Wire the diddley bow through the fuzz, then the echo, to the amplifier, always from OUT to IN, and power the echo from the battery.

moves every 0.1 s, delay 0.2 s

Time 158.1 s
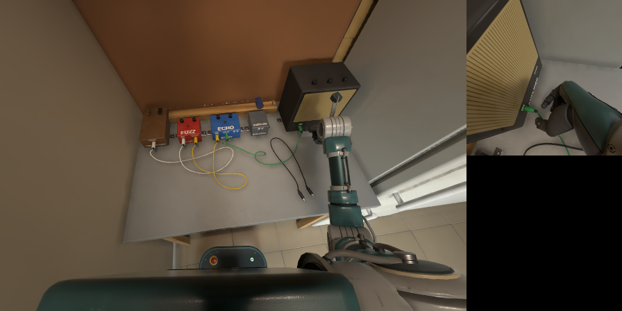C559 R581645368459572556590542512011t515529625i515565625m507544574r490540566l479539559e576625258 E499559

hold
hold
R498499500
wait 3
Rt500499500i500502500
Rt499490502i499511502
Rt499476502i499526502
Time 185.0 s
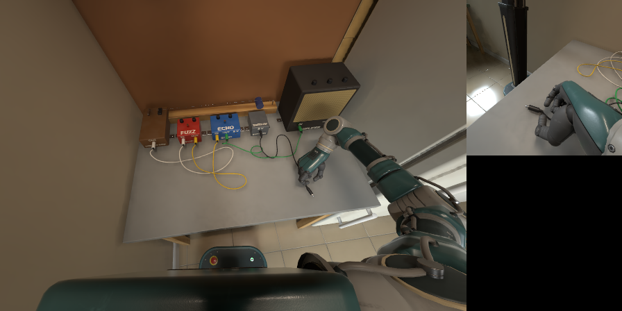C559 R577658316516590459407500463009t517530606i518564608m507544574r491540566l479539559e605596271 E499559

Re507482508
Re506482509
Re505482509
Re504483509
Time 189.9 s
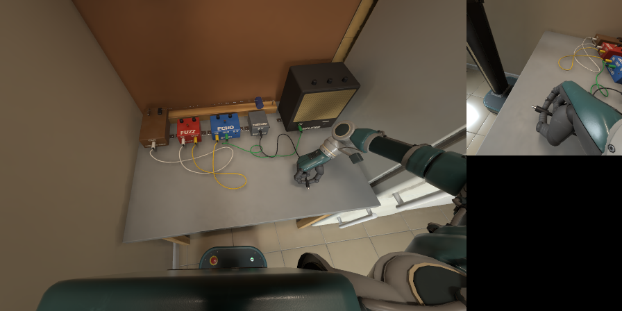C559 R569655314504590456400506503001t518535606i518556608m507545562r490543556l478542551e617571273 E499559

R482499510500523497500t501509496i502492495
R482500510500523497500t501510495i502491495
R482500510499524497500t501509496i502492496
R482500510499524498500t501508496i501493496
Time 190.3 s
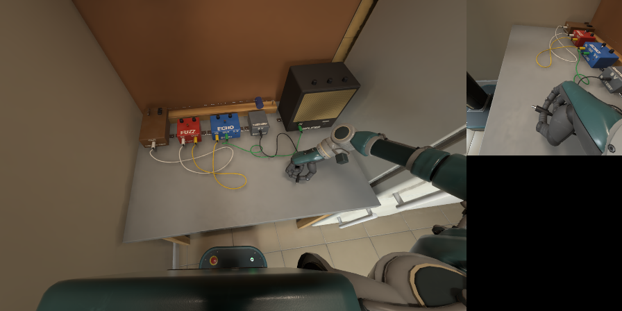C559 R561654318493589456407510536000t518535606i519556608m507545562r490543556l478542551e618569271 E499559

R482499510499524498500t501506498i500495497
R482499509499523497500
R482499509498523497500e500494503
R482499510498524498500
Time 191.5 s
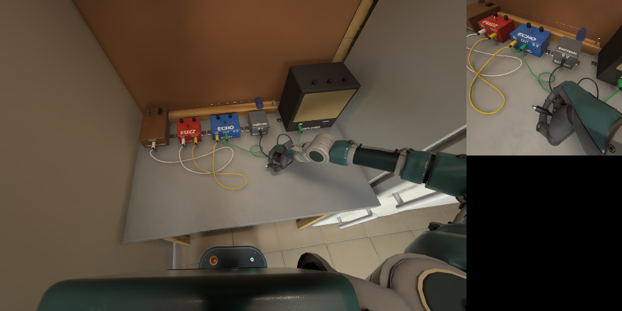C559 R539655332461587471482523596000t518535606i518556608m507545562r490543556l478542551e617567274 E499559

R482500510498525500500i501494497
R481500509498524500500
R481500509497524500500t501505498e486516513
R481499509497524501500e484515515
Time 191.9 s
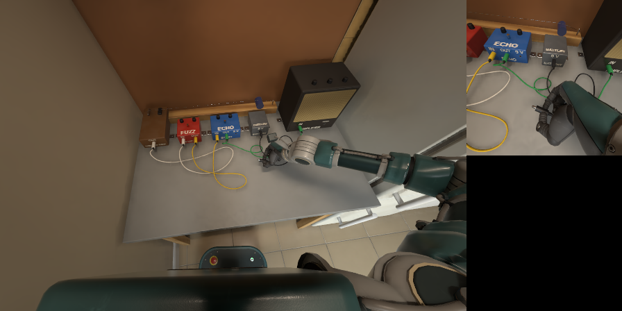C559 R531655337453587483515527595001t518535606i519556608m507545562r490543556l478542551e614573277 E499559

R481499509498524501500e483516515
R481500509498524501500
R481500508498524501500
R481500509498524502500
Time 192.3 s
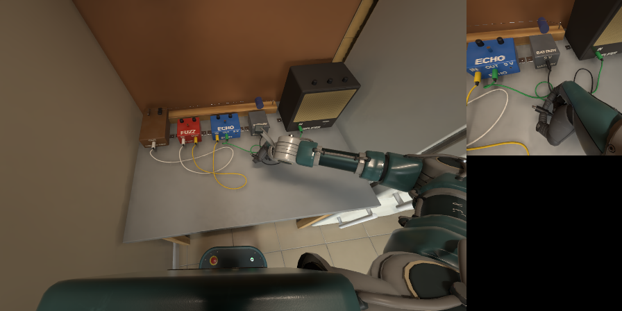C559 R523654341448585496546531583001t519535606i519556608m507545562r490543556l478542551e607580282 E499559

R481500509498523502500
R480500509498523502500e474515516
R480499509498524502500e472514516
R480499509499524502500e471514515
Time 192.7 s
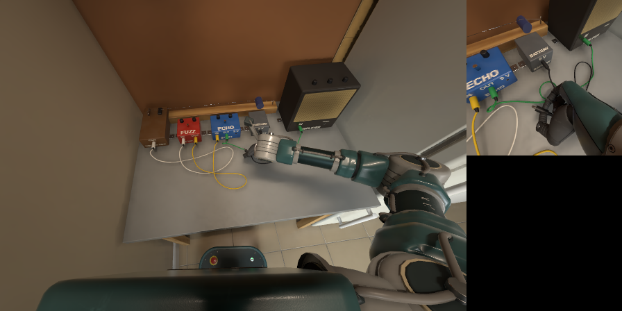C559 R516654346447584512570536562001t519535606i519556608m507545562r490543556l478542551e598588288 E499559

R482501511499523502500
R484504514499523502500
R488506517499521502500e471517506
R492508519500517502500e473519501
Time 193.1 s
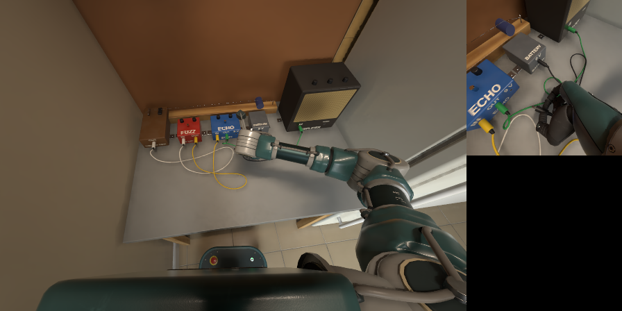C559 R509655351450583527585539535001t519535606i519556608m507545562r490543556l478542551e586594294 E499559

R495507516500513502500e479517498
R497505510500509501500e485512498
R498502505t500505498i501494496
R499501501
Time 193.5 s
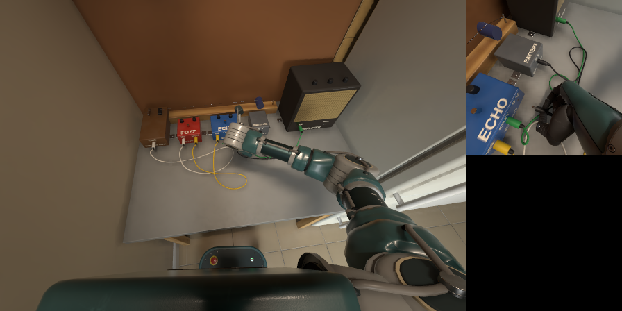C559 R506658358455581537589543514001t519535606i519556608m507545562r490543556l478542551e575602295 E499559

hold
hold
R499499504498499500500
R498499510496498499500
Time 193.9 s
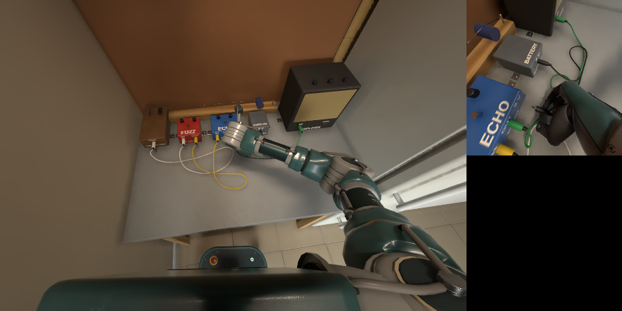C559 R506658359456581538590542512001t518535606i519556608m507545562r490543556l478542551e573603295 E499559

R498499513495498499500
R498499512495498499500
R498499509
R498499506498499500500
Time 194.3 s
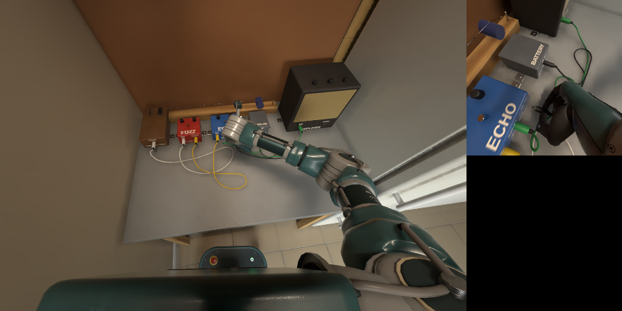C559 R506659363456584532590542512001t518535606i519556608m507545562r490543556l478542551e571602297 E499559

R499499505
R499499505
R499499505
R498499505
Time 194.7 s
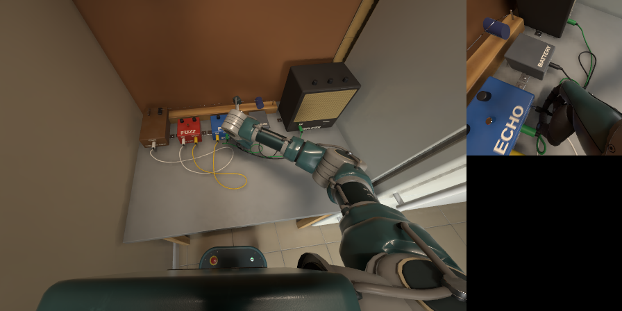C559 R505658366456585529590543512001t518535606i519556608m507545562r490543556l478542551e569601299 E499559

Rt501506497
Rt502507497i502492496
Rt502508496i502491495
Rt502510496i502490494
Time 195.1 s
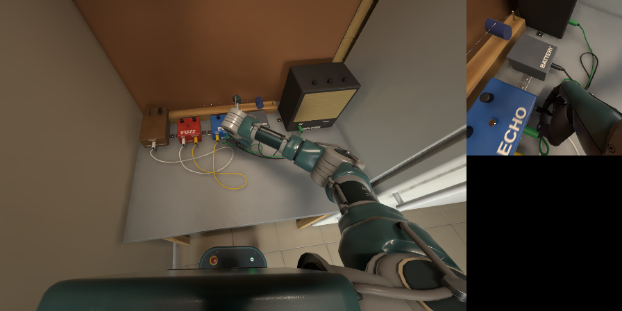C559 R505659368456585529590543512000t517535606i519556608m507545562r490543556l478542551e568600300 E499559

Rt502513494i502487492m500500501
R499498503t503516492i503484490
R499498504t503516491i503484489
R498498505i504483489
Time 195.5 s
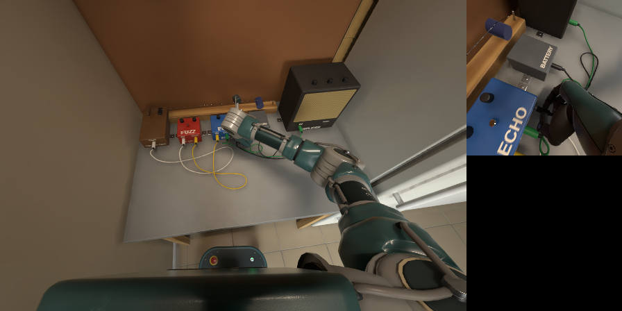C559 R505659368456585529590543512000t517535606i519556608m507545563r490543556l478542551e567600300 E499559

R498498505t504516491
R498497506
R498497507501500500500
R498498508
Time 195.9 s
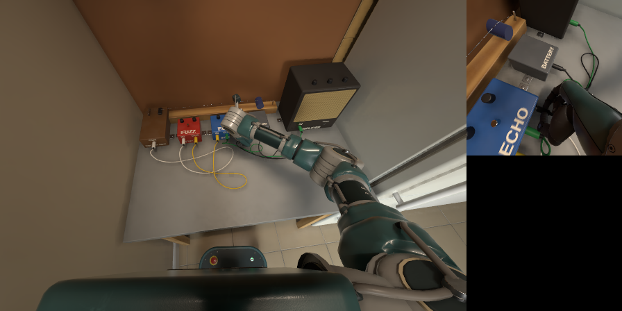C559 R505658369456585529590543512000t517536606i518556608m507545563r490543556l478542551e567600301 E499559

R498498508
R498498508
R498497507
hold
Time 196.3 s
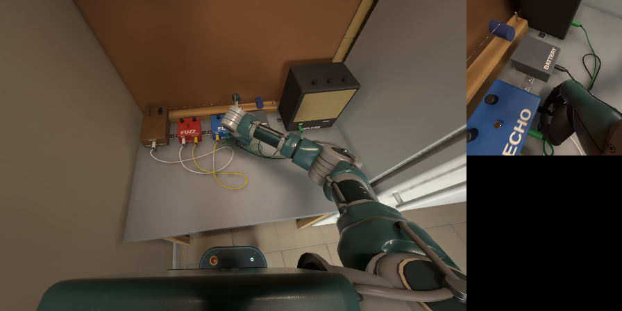C559 R505659370456585529590542512000t516536606i518556608m507545563r490543556l478542551e566600301 E499559

Rt504512494i503487492
R499497507t502504498i501495497
Rt500499500i500501500
Rt500499500
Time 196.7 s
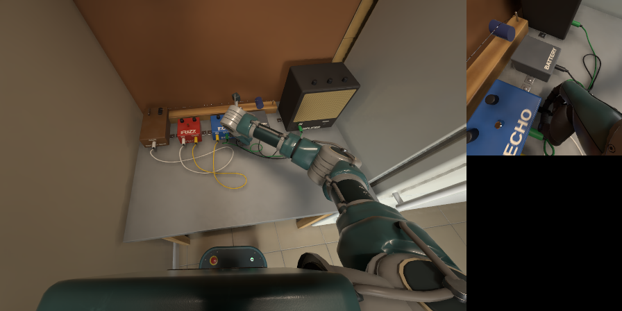C559 R504659371456585529590542512000t516536606i518556608m507545563r490543556l478542551e565600302 E499559

Rt500498500i500502500
Rt500497501i499502500
R499499499t500495501i499506500m500500502r500499501l500499501
Rt501497500i499507499m500499505r500499502
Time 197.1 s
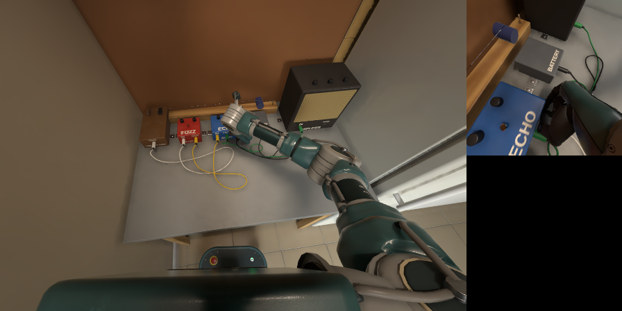C559 R504658372456585530590543512003t516534606i518558609m507545563r490543556l478542551e565600301 E499559

Ri499506499m500500506r500498506l501498505
Rt502500500i500503499m500500506r500499504l501499504
R499500497i500499500m500500505r500498506
R500501490503501500500m500499504r500499505l500500502
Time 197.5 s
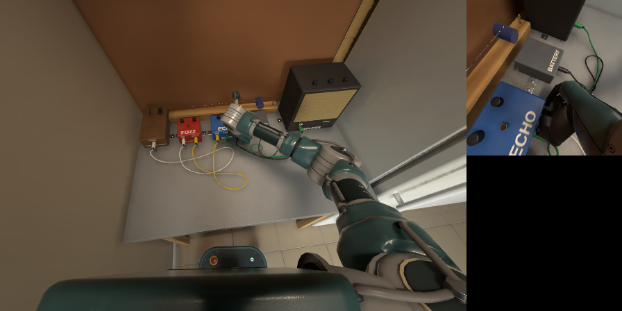C559 R504658372456585530590543512010t516530606i517566608m507544569r490541560l478540554e565599301 E499559

R500503483505502501500
R500504480506502501500i500499500l500500502e512506490
R500503483505502501500m500500501r500500501l500500502
R500502489503502500500
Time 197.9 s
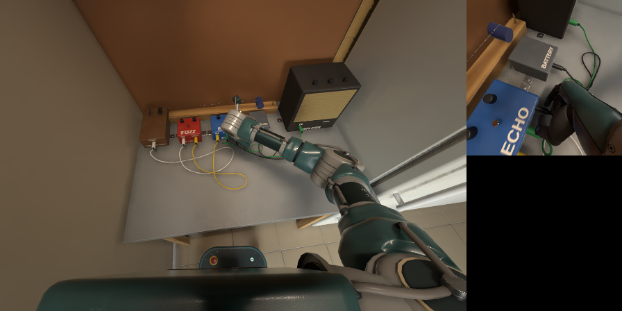C559 R505659367456583534590543512009t518530606i518564608m507543573r490540565l478540557e568601299 E499559

hold
Rl501500501
hold
hold
R499499499
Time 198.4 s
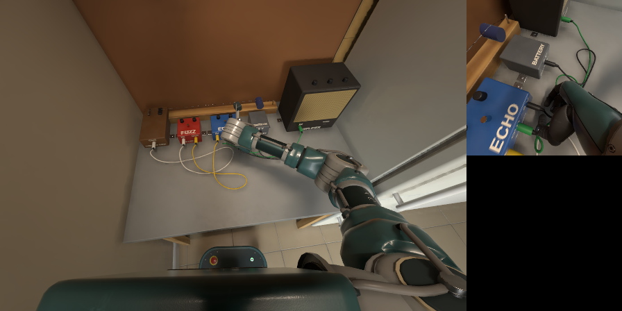C559 R505660364456581538590542512008t518530606i518564608m507543574r490540566l479540559e570603297 E499559

hold
R498499500
hold
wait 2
Rt500505500i501495500
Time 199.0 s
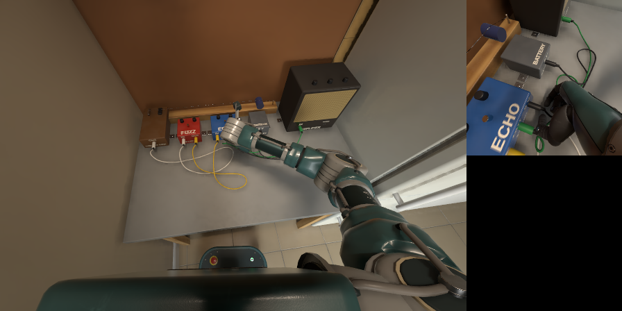C559 R505660364456581538590542512008t518530606i518564608m507543574r490540566l479540559e570603297 E499559

R500499500
Ri501495500
Ri500495500
R499500500i500495500
Rt500501500i501495500
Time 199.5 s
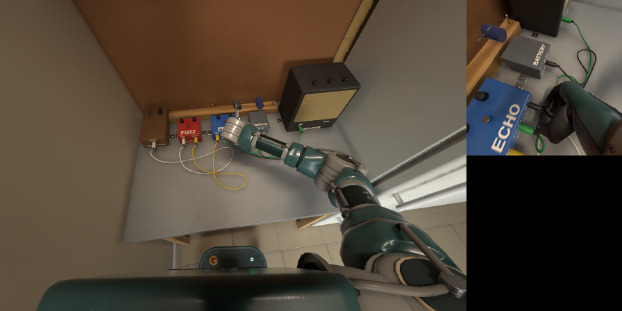C559 R505659365456581538590542512001t518535606i519559608m507543574r490540566l479540559e570603297 E499559

Rt500502500i500499500
R499499500t500503500i500501500
Rt500504500
R499499501t500505500
R498499502t500500499i500499499
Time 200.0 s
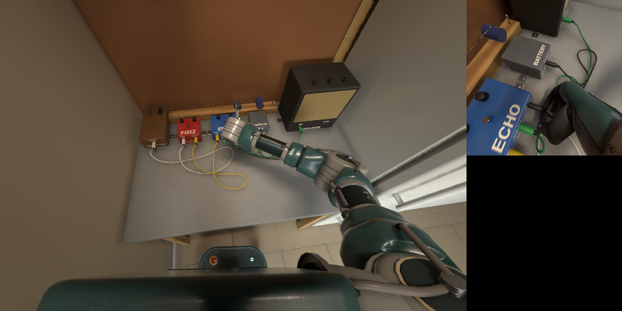C559 R505659365456581538590543512000t517537607i519556608m507543574r490540566l479540559e570603297 E499559

R498499504t501504497i501494497m500500499r500500499l500500499
R497498505t502508495i502490495m500500497r500500497l500500497
R497497505t502512493i502488493
R496497507t502511494m500500497r500500497l500500498
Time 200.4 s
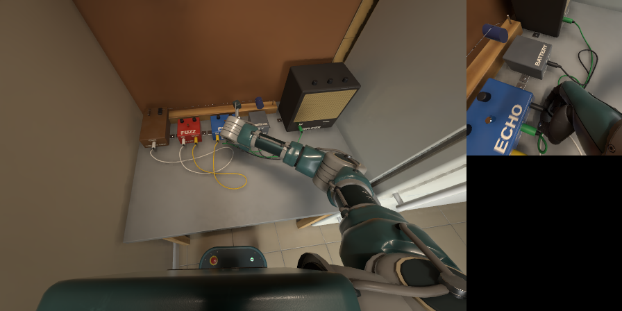C559 R505659366457582538590542512000t517538606i519556608m507544573r490540565l479540559e569602298 E499559

R496496510m500500497r500500497l500500498
Rm500500497l501501498
Ri496488493l500500498
R497494505t503506497i495492495m499500500l501500500
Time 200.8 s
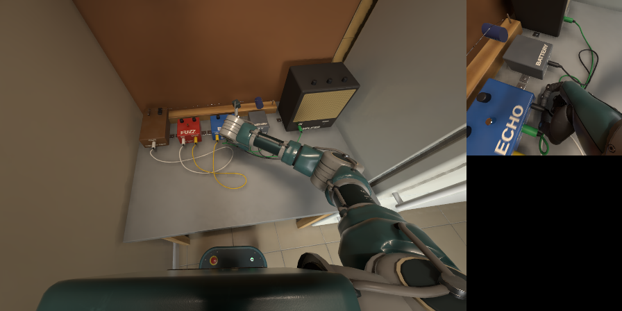C559 R504660367457582538590542511000t515539605i525556609m507544569r491540561l479540555e567603299 E499559

R498496501t503498500i496499497m500500504r500500502l500500502
R500498497t504492503i499506499m500500506l500500502
R501499495t505492503i499507499m500500502
R501500494500499500500t503493503i499506500m500500502r499500502l500500502
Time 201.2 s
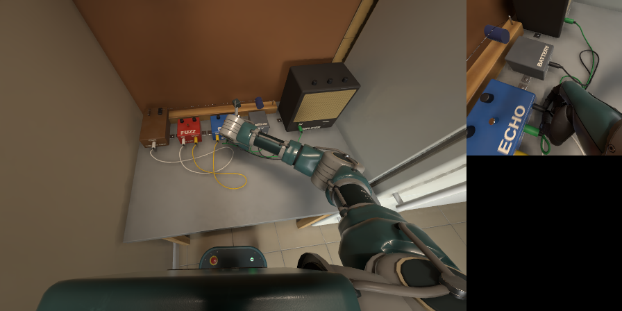C559 R504659367457581539590542512000t514537605i519558608m506543571r491540562l479540556e568602298 E499559

Rt500498499i499502500
Rm500500502r500500502l500500502
Ri500499500r500500502
hold
